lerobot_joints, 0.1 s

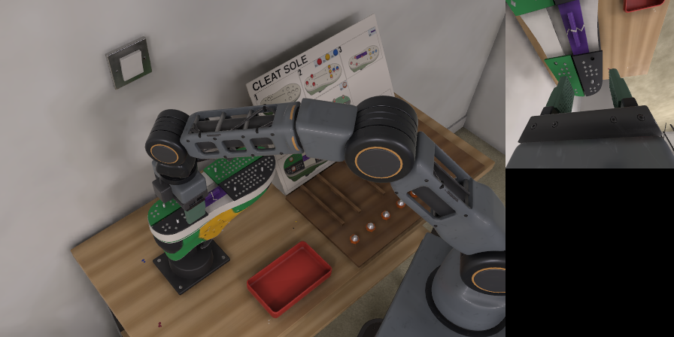R joints -17 39 70 -2 71 -52, 591 159 254, 1 -4 -100, -94 33 -2, 58. Torso joints 516. Camera 141 633 1118, 34 -54 -77, -85 -52 -1
{"j1.pos": -17.4, "j2.pos": 39.3, "j3.pos": 70.2, "j4.pos": -2.3, "j5.pos": 70.8, "j6.pos": -52.4, "grip.pos": 62, "t1.pos": 516.2}

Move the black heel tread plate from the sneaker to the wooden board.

{"j1.pos": -18.6, "j2.pos": 40.8, "j3.pos": 67.8, "j4.pos": -2.8, "j5.pos": 72.1, "j6.pos": -51.1, "grip.pos": 62, "t1.pos": 516.2}
